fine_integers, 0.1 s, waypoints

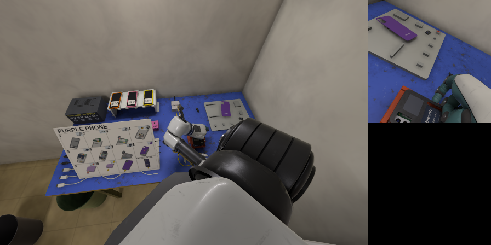R 266 -403 42, 18 -15 -97, -65 -76 0, 35, tips 15 13 112, 15 80 113, 7 45 63, -10 42 56, -22 42 51. Base. Head -47 55. Camera 39 -57 735, 39 -42 -82, -73 -68 0
26632,-40253,4206,28538,-10453,3481,3469,1488,1285,11208,1545,8035,11275,654,4472,6273,-998,4219,5621,-2187,4174,5123,0,0,0,-8169,9615

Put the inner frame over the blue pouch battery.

26653,-40201,4094,28563,-10351,3526,1967,1490,1955,11081,1602,7383,11130,654,4474,6264,-951,4100,5740,-2122,4068,5243,6,5,0,-8169,9612
